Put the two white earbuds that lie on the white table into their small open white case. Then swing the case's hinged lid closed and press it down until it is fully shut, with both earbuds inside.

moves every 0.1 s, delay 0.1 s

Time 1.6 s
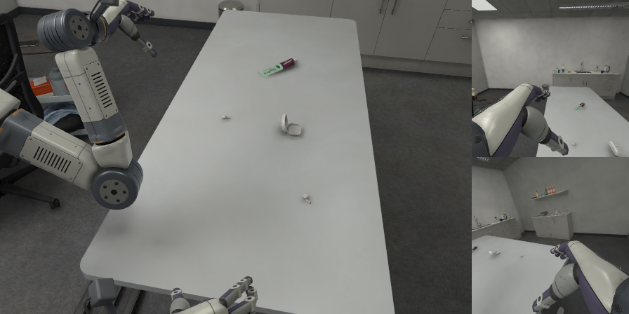C543 R493637322511561579598480502096t515488623i521606624m504606625r487607622l472604602e401638235 L453590456562566542518540410096t515512623i521394624m504394625r487393622l472396602e438646389

hold
B500502498
B500508494
B500516488
B500525481
B499533475
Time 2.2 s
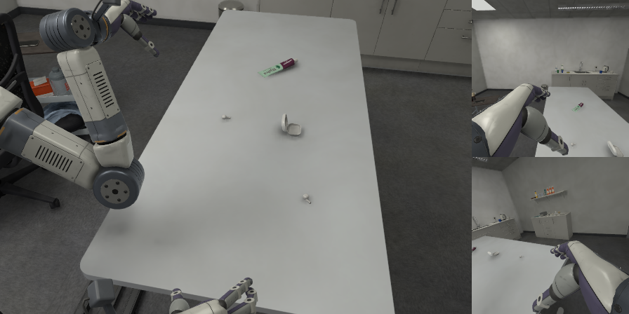C543 R493637321512561578598480500096t515488623i521606624m504606625r487607622l472604602e400638237 L455589456563566541517540410096t515512623i521394624m504394625r487393622l472396602e440646390

B498541469
B498548464
B496555459
B494560456
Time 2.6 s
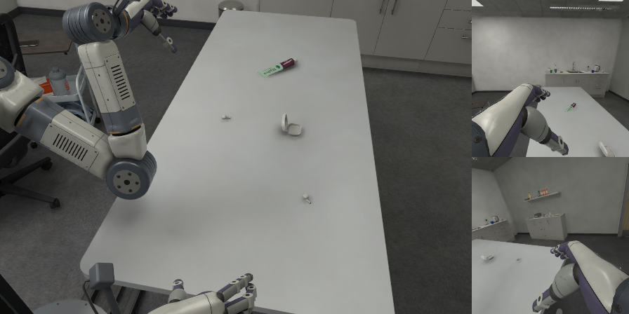C543 R493637325519561577598480492096t515488623i521606624m504606625r487607622l472604602e393638249 L466589462566566536509540409096t515512623i521394624m504394625r487393622l472396602e446646398

B491565452
B488568449
B486570447
B483572446
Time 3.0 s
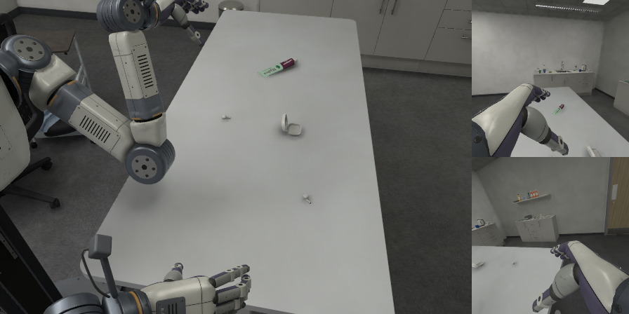C543 R492637331529561574596480479096t515488623i521606624m504606625r487607622l472604602e381638269 L484590471570566527497540409096t515512623i521394624m504394625r487393622l472396602e454646410

B480571446
B477569446
B475567447
B473564449
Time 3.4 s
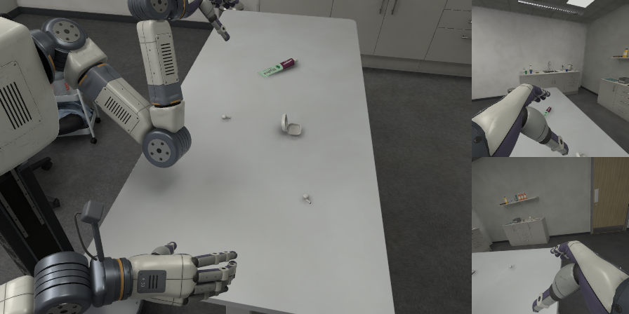C543 R487637340540561568591480464096t515488623i521606624m504606625r487607622l472604602e368638296 L500590480573566515482540410096t515512623i521394624m504394625r487393622l472396602e461646423

B473559452
B473554455
B474547459
B475540465
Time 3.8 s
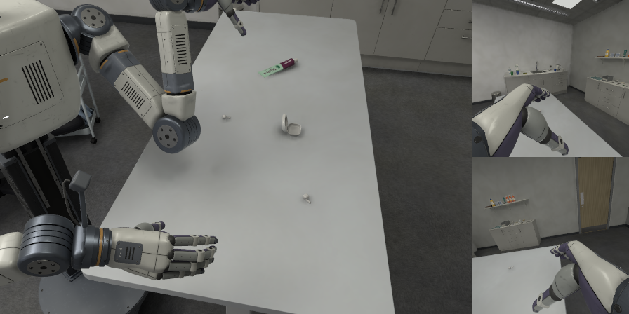C543 R479637349550561562585480451096t515488623i521606624m504606625r487607622l472604602e355638322 L512590486575566505470540414096t515512623i521394624m504394625r487393622l472396602e466646435

B478534470
B482528475
B486520480
B490513487
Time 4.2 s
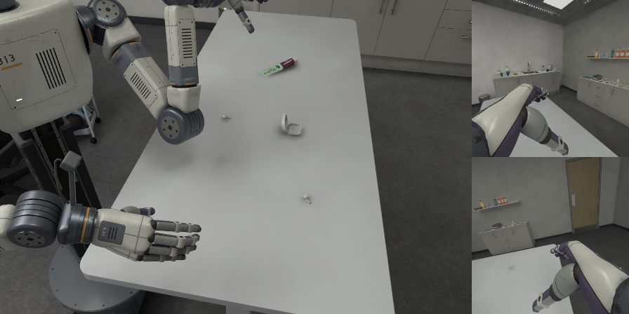C543 R472637356555561557580480444096t515488623i521606624m504606625r487607622l472604602e347638340 L518590489575566498462540417096t515512623i521394624m504394625r487393622l472396602e467646443

B495507494
hold
hold
hold
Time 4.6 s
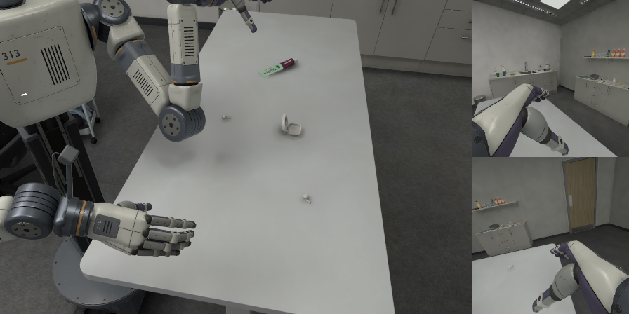C543 R470637358556561556579480442096t515488623i521606624m504606625r487607622l472604602e344638345 L519590490575566496460540418096t515512623i521394624m504394625r487393622l472396602e467646445

hold
hold
hold
Li499500500m500510500r500504501
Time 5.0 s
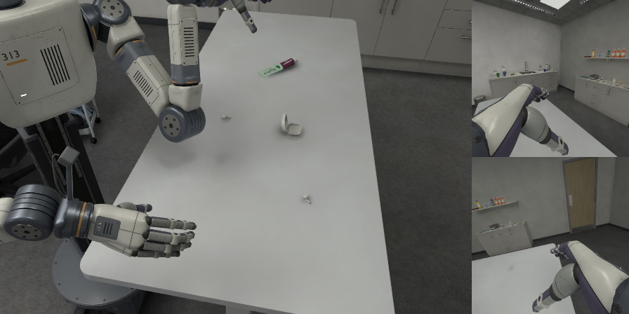C543 R470637358556561556579480442096t515488623i521606624m504606625r487607622l472604602e344638345 L519590489575566496460540418096t515512623i521394624m504394625r487393622l472396602e467646444

Li497500500m500534493r500524499l501512505
Li495500500m501555471r501557481l505543504
Li495500500m502548457r502559455l507562480
Lm502526462r502537451l505549456
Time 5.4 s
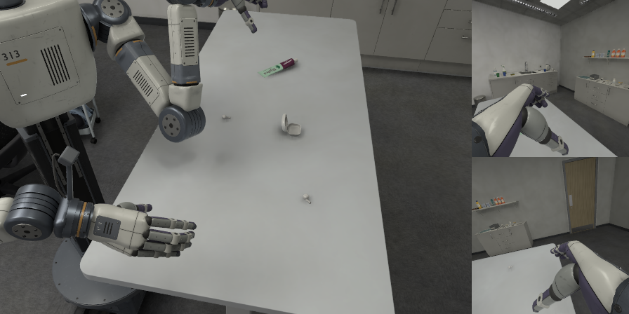C543 R470637358556561556579480442096t515488623i521606624m504606625r487607622l472604602e344638345 L519590489575566496460540418084t515512623i518395624m505431616r487424619l474413608e467646445

Lm501507480l502520459
Lm500502493r501501489l500501478
Lm500500495l501500495
Lr500499496l501500496
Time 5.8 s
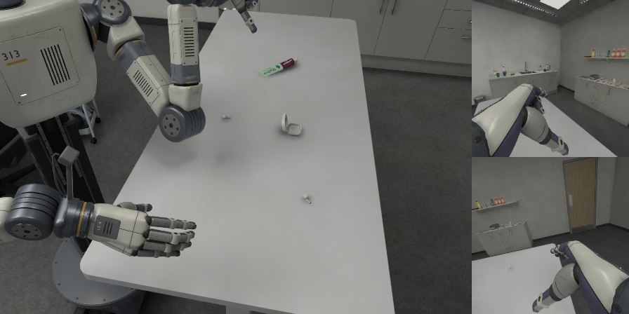C543 R470637358556561556579480442096t515488623i521606624m504606625r487607622l472604602e344638345 L519590489575566496460540418071t515512623i515395624m506456578r490461571l478461564e467646445

Lr500499496
Lr500500498l500500498
Lr500500499l500500499
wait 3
L504498497503502500500t500498501i500504501
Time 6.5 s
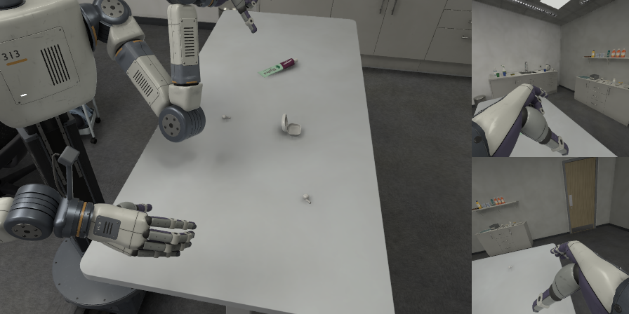C543 R470637358556561556579480442096t515488623i521606624m504606625r487607622l472604602e344638345 L519590489575566496460540418072t515512623i515395624m506456574r490460566l479461560e467646445

L509497493506504499500t500488502i500517502
L517495488510507498500t500488501i500517501e506511517
L521495484513510498500t500487500i500513500e511516529
L525495480516512498500i500511500e516517541
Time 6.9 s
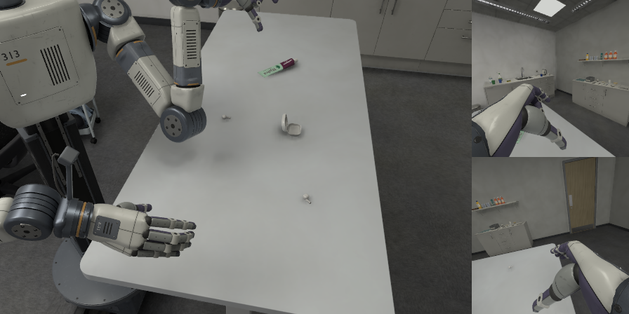C543 R470637358556561556579480442096t515488623i521606624m504606625r487607622l472604602e344638345 L524588486576565498456548424053t515502625i515411625m506456574r490460566l479461560e468647447

L526496478517513498500t500497498i500513500e516516544
L526498476517513498500t500496498i500512500e511514537
L525500474516514498500t500489500i500507500e505511525
L524502472516514497500t500487500i500505500
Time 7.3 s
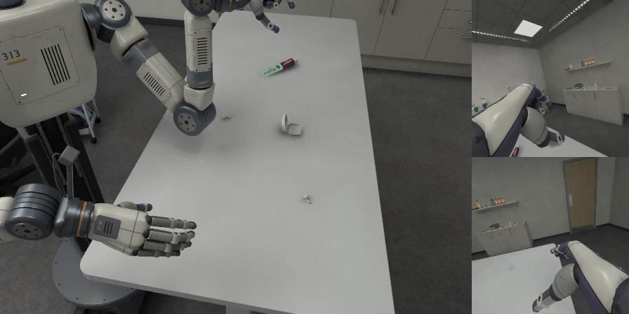C543 R471637358556561556579480442096t515488623i521606624m504606625r487607622l472604602e344638345 L534587478577564500446564446038t515494624i515425625m506456574r490460566l479461560e474653462

L523503472516514497500t500488500i500504500
L522505473516514497500t500490500
L521507473516515498500t500498500i500505499m500500499r500500499l500500499
L520510472515515498500t500498500i500501500m500500501l501500500
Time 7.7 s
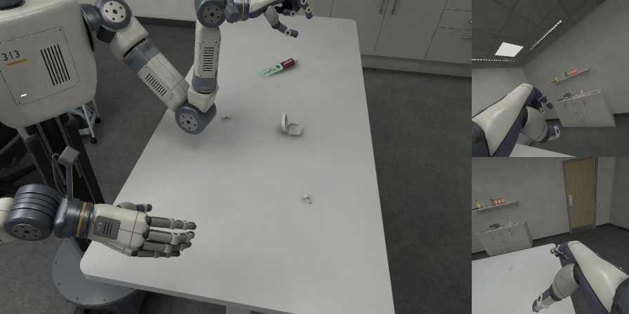C543 R470637358556561556579480442096t515488623i521606624m504606625r487607622l472604602e344638345 L543588467578562499440575473021t515479624i515429625m506456574r490460566l479461560e474657469

L519511471515515498500t500499500i500503500m500500501
L518513471515516497500t500493499i500506499m500500498r500499499l500500499
L517514472514516497500t500498500i500501500m500500499r500499500l500499500
L515516473514516498500i500497500r500500501l500500501
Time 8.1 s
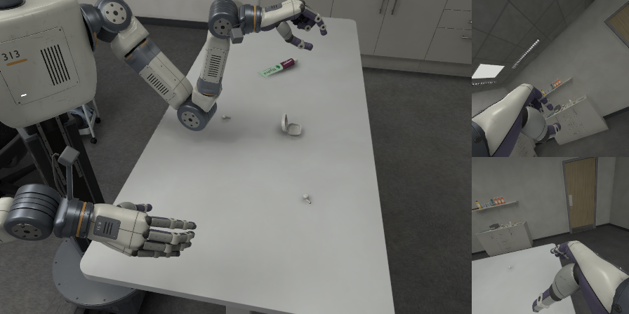C543 R470637358556561556579480442096t515488623i521606624m504606625r487607622l472604602e344638345 L551593455579561496439580501015t515476624i515434625m506457573r490460565l479461559e474659476

L514518473514516498500m500500501l500500501e503502527
L512519474513517498500m500500501
L511520475513517497500
L509520477513517497500
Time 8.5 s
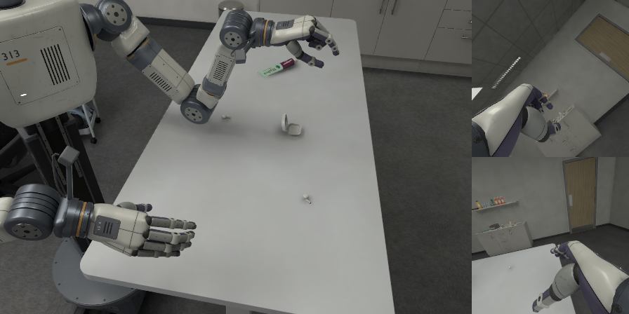C543 R470637358556561556579480442096t515488623i521606624m504606625r487607622l472604602e344638345 L556600445579560489445578529018t515477624i515430625m506457574r490460566l479461560e475660486

L508521477513517497500
L506521478512517498500
L505521479512517498500
L503522481512518497500
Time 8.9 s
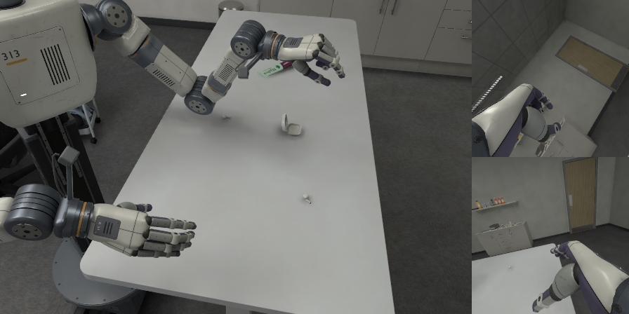C543 R470637358556561556579480442096t515488623i521606624m504606625r487607622l472604602e344638345 L559608435578560482457572554018t515477624i515430625m506457574r490460566l479461560e477659497

L502522482512518497500
L500522483512518497500
L500521484512517497500
L498521485512518496500
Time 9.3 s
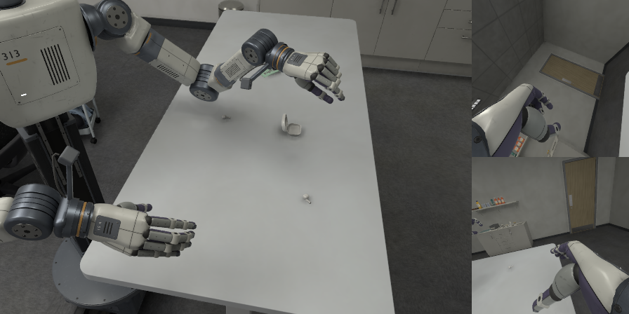C543 R470637358556561556579480442096t515488623i521606624m504606625r487607622l472604602e344638345 L559617428575560474475563573018t515477624i515430625m506457574r490460566l479461560e480655508

L497521486512518497500
L496521487512518497500
L496521488512517497500
L496522489512517497500e510480511
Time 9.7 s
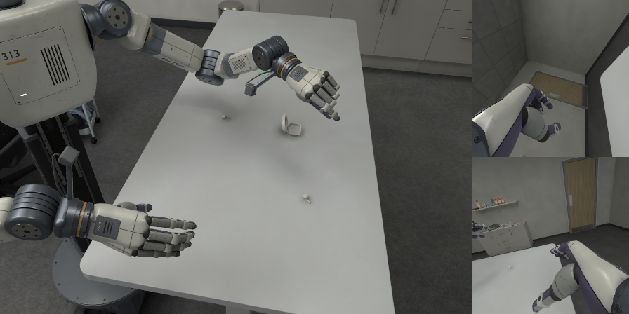C543 R470637358556561556579480442096t515488623i521606624m504606625r487607622l472604602e344638345 L558625422571562467497550586018t515477624i515430625m506457574r490460566l479461560e484646518

L495523490513517497500e509484506
L494523491513518497500e508487501
L494525492512518498500
L494526494512517498500
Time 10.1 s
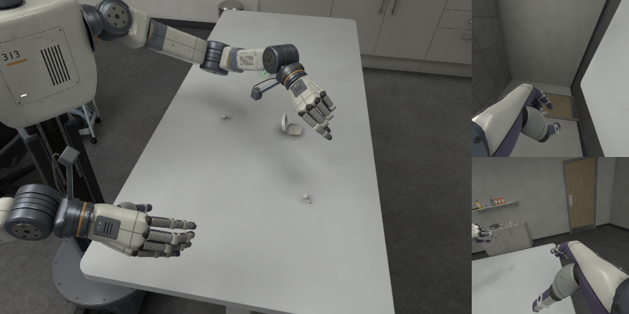C543 R470637358556561556579480442096t515488623i521606624m504606625r487607622l472604602e344638345 L556634418566565462519534592018t515477624i515430625m506457574r490460566l479461560e487639521

L493527495512517498500
L493528496513518498500
L493529497512518499500
L492530499512518500500
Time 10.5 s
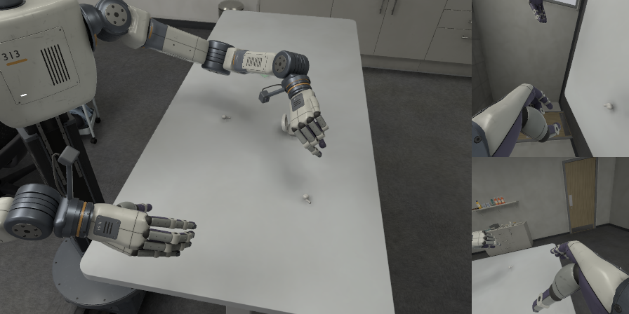C543 R470637358556561556579480442096t515488623i521606624m504606625r487607622l472604602e344638345 L553645416558570459541518589018t515477624i515430625m506457574r490460566l479461560e489638518

L492530501511518500500
L492530503511519501500
L493530505510519501500
L493527506509518501500
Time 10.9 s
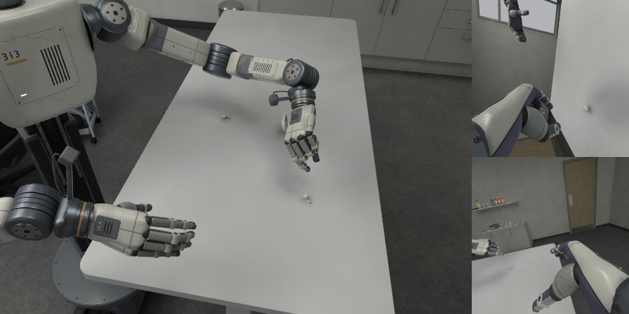C543 R470637358556561556579480442096t515488623i521606624m504606625r487607622l472604602e344638345 L550657417547577456563506578018t515477624i515430625m506457574r490460566l479461560e491638513

L493525506508517501500
L495519506506514502500
L496513505504511502500
L498507503
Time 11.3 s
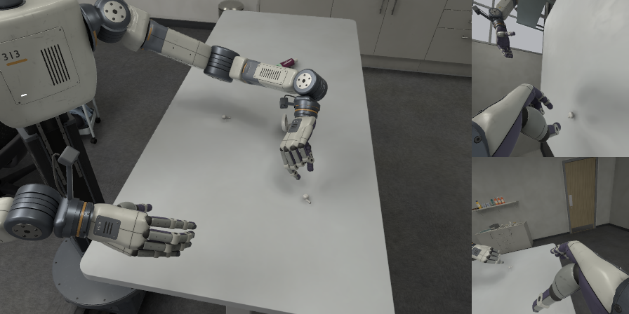C543 R470637358556561556579480442096t515488623i521606624m504606625r487607622l472604602e344638345 L547666419536582455578501563018t515477624i515430625m506457574r490460566l479461560e492637508

L499502501501502500500
L500500500
hold
hold
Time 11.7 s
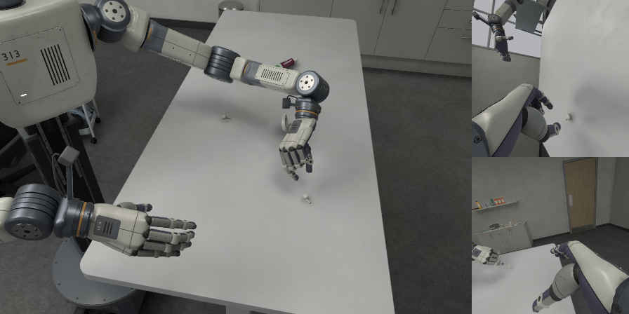C543 R470637358556561556579480442096t515488623i521606624m504606625r487607622l472604602e344638345 L546667419534582455580500560018t515477624i515430625m506457574r490460566l479461560e492637506

L501504498
L503509495
L505517491501499500500
L507523488
L506525488501498500500
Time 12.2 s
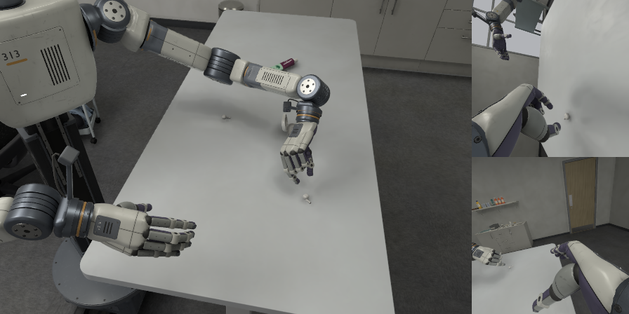C543 R470637358556561556579480442096t515488623i521606624m504606625r487607622l472604602e344638345 L547671418534582455580500561018t515477624i515430625m506457574r490460566l479461560e492638504

L505522491
L503516496
L501511499
L500506500
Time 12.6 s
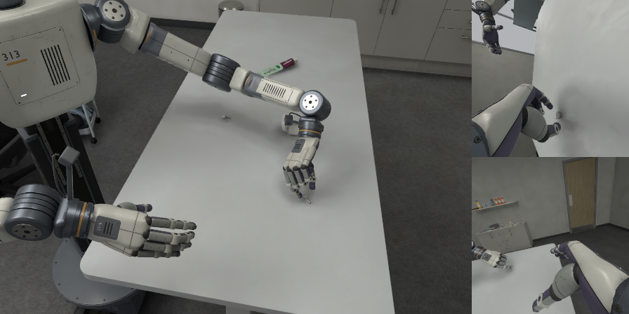C543 R470637358556561556579480442096t515488623i521606624m504606625r487607622l472604602e344638345 L549679414535583456579500562018t515477624i515430625m506457574r490460566l479461560e492640498

hold
hold
hold
L500500499
L500501498499500500500
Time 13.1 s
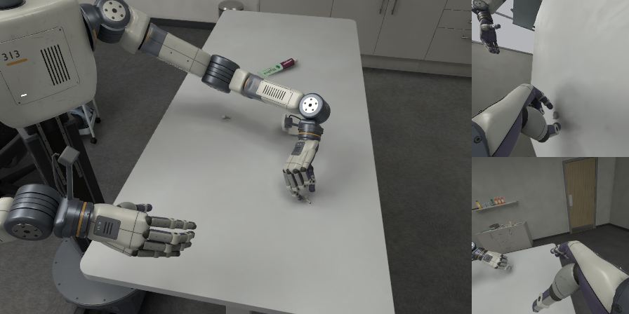C543 R470637358556561556579480442096t515488623i521606624m504606625r487607622l472604602e344638345 L550681414535583456578500562018t515477624i515430625m506457574r490460566l479461560e491641498

L500502496
L500503496
L501503496
L501503497
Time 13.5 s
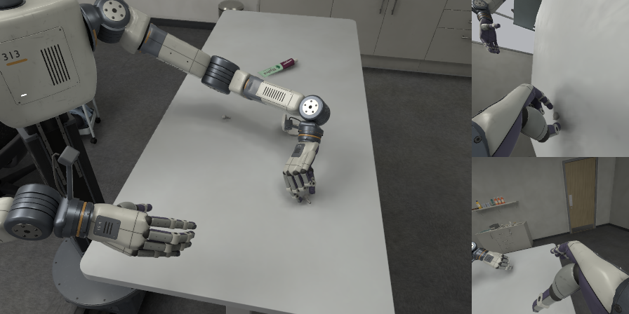C543 R470637358556561556579480442096t515488623i521606624m504606625r487607622l472604602e344638345 L549682413535582456579500562018t515477624i515430625m506457574r490460566l479461560e491641497

L501503498
L501503497
L501503497
L500504496
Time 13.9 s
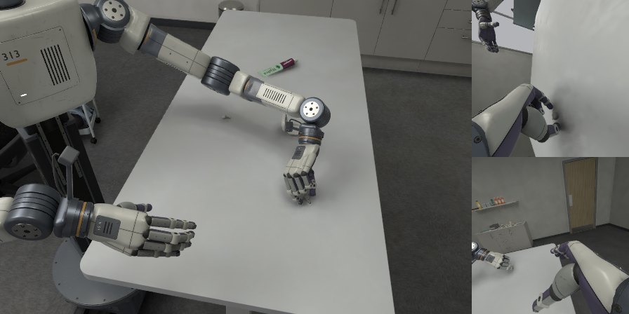C543 R470637358556561556579480442096t515488623i521606624m504606625r487607622l472604602e344638345 L550682412535582456578500562018t515477624i515430625m506457574r490460566l479461560e491641495

L500500501
hold
Li499499501
Lt500499500
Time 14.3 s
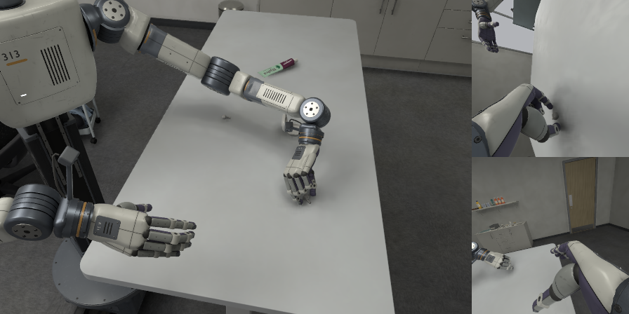C543 R470637358556561556579480442096t515488623i521606624m504606625r487607622l472604602e344638345 L550682412535582456578500562019t515477624i515430625m506457574r490460566l479461560e491641495

hold
hold
L499500502t500498500i500504499
L499499505500501500500t501494499i501508498m500500499r500500498l500500499
Lt501493499i501509498m500500497r500500497l501500497
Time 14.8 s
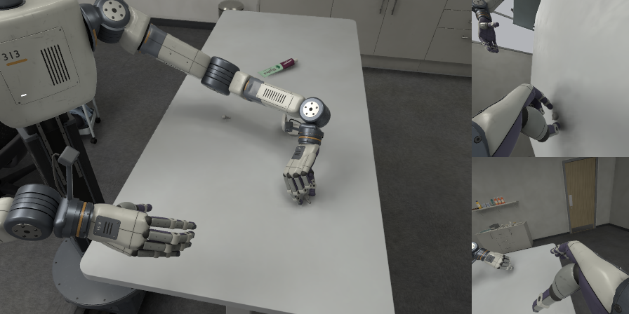C543 R470637358556561556579480442096t515488623i521606624m504606625r487607622l472604602e344638345 L550682412535583456579500562016t515476624i515431625m506457574r490460566l479461560e491641496

Lt501493499i501507499m500500497r500500497
Lt501494499i501506499m500500497r500500497l501499497
Lt499499501i499500501m500500503r500500502l500500502
Lt499502501i499497501
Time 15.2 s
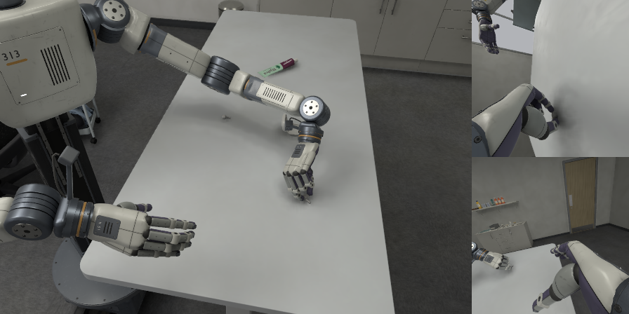C543 R470637358556561556579480442096t515488623i521606624m504606625r487607622l472604602e344638345 L550682413535582455579500561005t516469623i516439624m506457570r490460563l479460556e491641497

Lt500498499i500502499m500500501r500500501l500500501
Lt501490497i502510497m500500497r500500497l500500498
Ll501500497
Lm500500497r500500497
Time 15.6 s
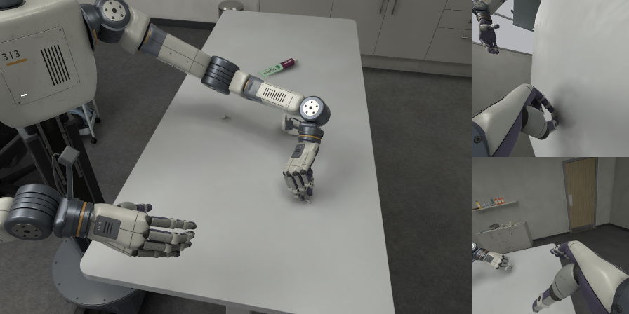C543 R470637358556561556579480442096t515488623i521606624m504606625r487607622l472604602e344638345 L550682413535583455579500561004t515468623i516440624m507457571r490460563l479461557e491641497

Lm500500497r500500497l501499498
Lm500500497l500500498
Lt501491498m500500497r500500497l500500498
Lm500500497l500500498
hold
Lm500500497r500499498l500499498
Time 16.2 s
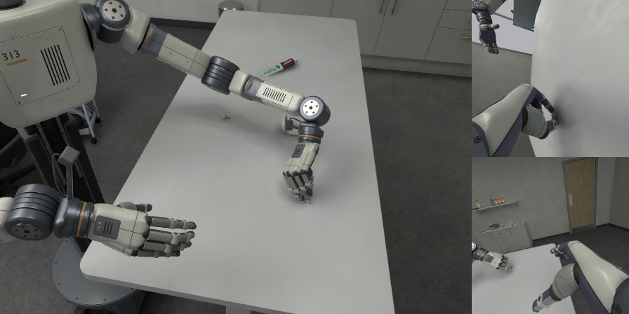C543 R470637358556561556579480442096t515488623i521606624m504606625r487607622l472604602e344638345 L550682413535582455579500561004t515467624i516440624m507457566r491460559l479460553e491641496

L500497500
L500493500
L500484502501498500500m500499499r499499499l500499499
L500475505502494501500
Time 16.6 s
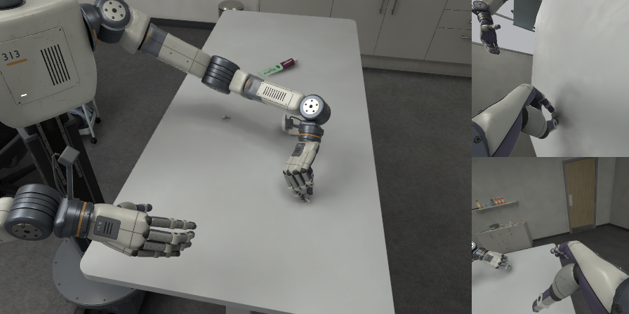C543 R470637358556561556579480442096t515488623i521606624m504606625r487607622l472604602e344638345 L550680413535583455579500561004t515467624i516440624m507457564r491459557l479459552e491641497

L501470516504490503500
L502473533506487505500m500499500r500498499
L503481548508484505500
L504490556508482505500
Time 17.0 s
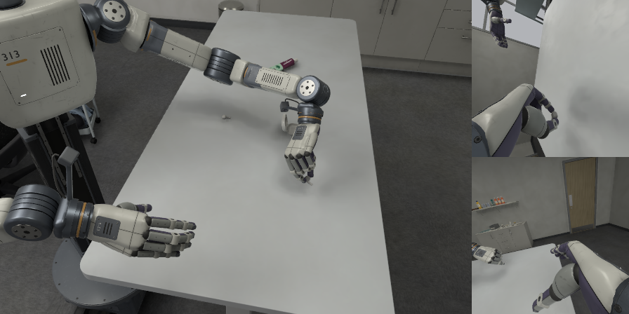C543 R470637358556561556579480442096t515488623i521606624m504606625r487607622l472604602e344638345 L550670422537587466569499572004t515467624i516440624m507455563r490458556l478459551e492638504

L504498558508482506500
L505500560508482506500
L505501559508482506500
L505501560508482506500e491474543
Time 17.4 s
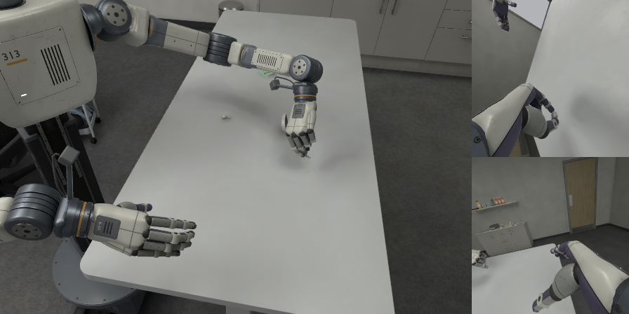C543 R470637358556561556579480442096t515488623i521606624m504606625r487607622l472604602e344638345 L552669446536592485550495586005t515467624i516440624m507455563r490457556l478459551e490633523

L505501560508482506500
L505501561509482506500
L505501557509483505500
L505501552508484505500
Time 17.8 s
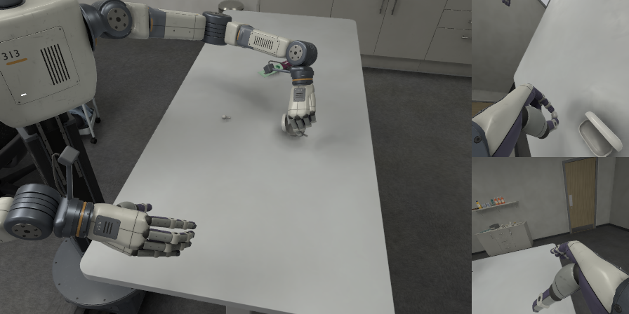C543 R470637358556561556579480442096t515488623i521606624m504606625r487607622l472604602e344638345 L553670470530595504528487595004t515467624i516440624m507455563r490457556l478459551e486622539

L504501541506487504500
L503501529504491503500
L502500517502495502500
L501500507501498501500
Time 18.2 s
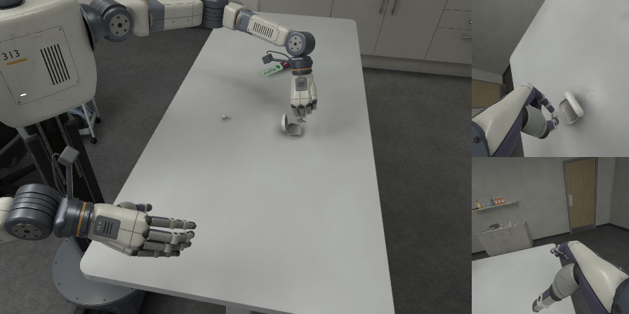C543 R470637358556561556579480442096t515488623i521606624m504606625r487607622l472604602e344638345 L554670485524596515513481597004t515467624i516440624m507455563r490457556l478459551e484610547

hold
hold
hold
L496504502500499500500
L492509503500498500500e497490506
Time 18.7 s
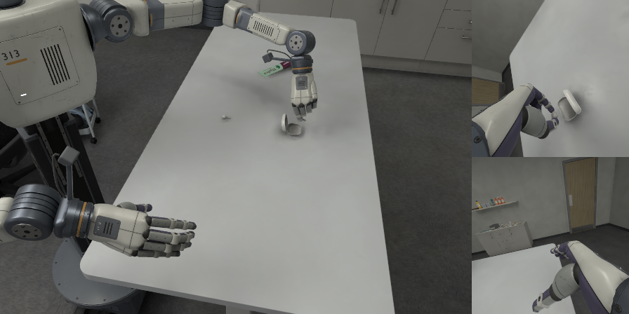C543 R470637358556561556579480442096t515488623i521606624m504606625r487607622l472604602e344638345 L555670486523596516513481597004t515467624i516440624m507455563r490457556l478459551e484609547

L489514503500497500500e493503508
L489518502500496500500
L493518503
L497516502
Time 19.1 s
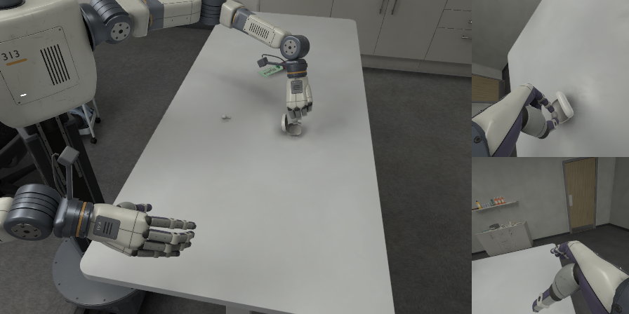C543 R470637358556561556579480442096t515488623i521606624m504606625r487607622l472604602e344638345 L551675487523596517509481598004t515467624i516440624m507455563r490457556l478459551e481609550

L500511500
L500507500
L500504502
L500503503
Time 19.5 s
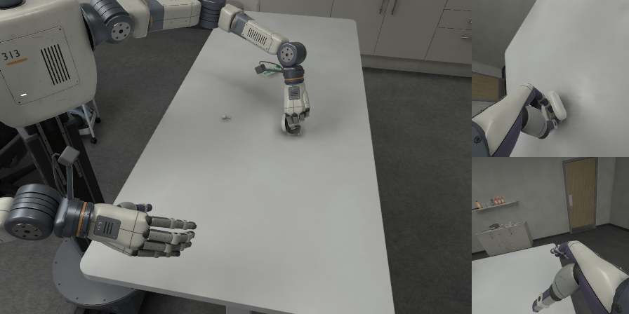C543 R470637358556561556579480442096t515488623i521606624m504606625r487607622l472604602e344638345 L550680488522596517508481598004t515467624i516440624m507455563r490457556l478459551e481611550

L501502503t502491498
Lt502493498i501506498
Lt500498499i500502499
Lt499501500i500499500
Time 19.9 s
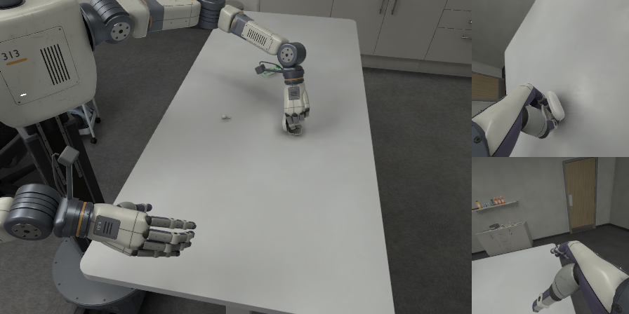C543 R470637358556561556579480442096t515488623i521606624m504606625r487607622l472604602e344638345 L550680489523596517508481598005t516467624i516440624m507455563r490457556l478459551e481612550

Lt499502500i500498500
Lt500502500
hold
Lt500501500m500500501r500500501l500500501
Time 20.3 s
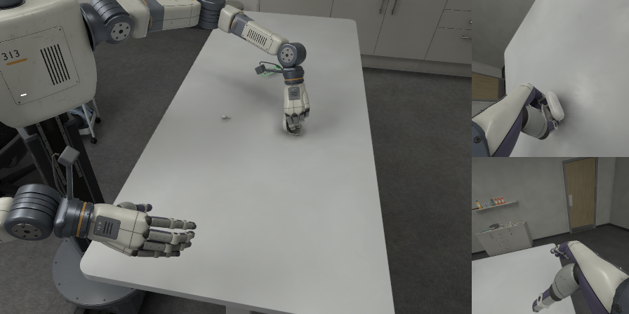C543 R470637358556561556579480442096t515488623i521606624m504606625r487607622l472604602e344638345 L550680489522596517508481598008t515469624i516438624m507455563r490457556l478459551e481612550

Lt500502500i499498500m500501505r500502504l500500503
Li499497501m500500506r500501503l500501503
Lt500502501m500501504r500502506l501502505
L500498500m500502504r500501505l500501503
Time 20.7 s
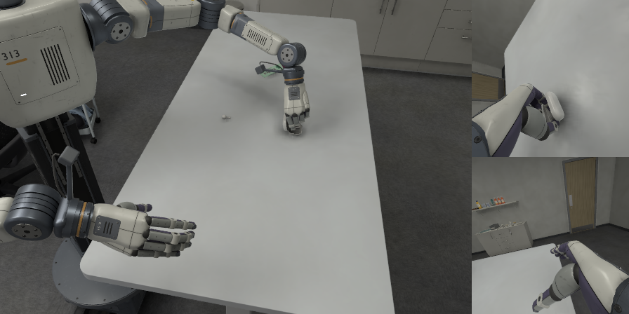C543 R470637358556561556579480442096t515488623i521606624m504606625r487607622l472604602e344638345 L550680489522596517508481598010t515471624i516435625m507456567r490459559l478459553e481612550

L499494500m499501505r500500504l500500503
L499486499m499500505r500500502l500500502
L498477499499500499500m500500502r500500502
L496468500498501497500t500504500i500496500m500499501l501500501
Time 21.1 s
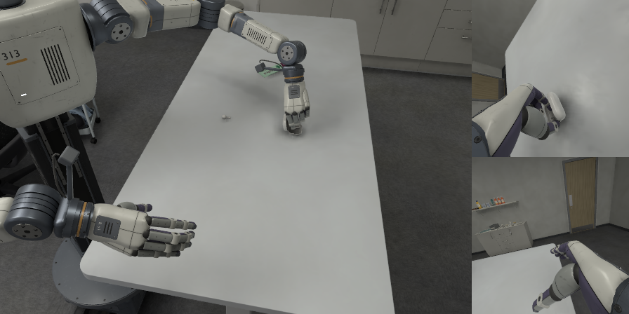C543 R471637358556561556579480442096t515488623i521606624m504606625r487607622l472604602e344638345 L550678489522596517508481598012t515472625i515434625m506457573r490459564l478460557e480611551

L489462504497502496500r500500502l501500501
L477464507495503495500
L461475511495503494500m500500501
L449489514495503493500l500501501
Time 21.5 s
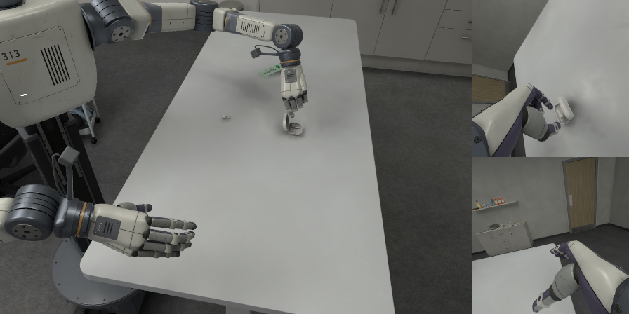C543 R471637358556561556579480442096t515488623i521606624m504606625r487607622l472604602e344638345 L546664489528595512510485598017t515476625i515430625m506456574r490460566l479460559e474620555

L444498515495503493500e443543519
L443505514494503494500e439537516
L444510513494503494500
L444514513494503494500
